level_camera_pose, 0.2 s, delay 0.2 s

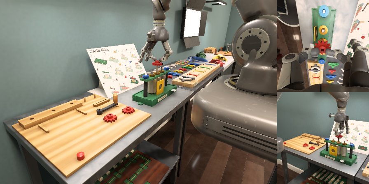R 106 175 912, 0 100 -2, -79 1 61, 16, tips 0 -22 159, 30 95 177, 0 17 161, -30 94 176. Base. Camera 384, 0 37 93, 100 0 0
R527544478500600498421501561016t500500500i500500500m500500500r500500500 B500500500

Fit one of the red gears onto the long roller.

R526546478500600498421501561001t500509495m500486493r500501500
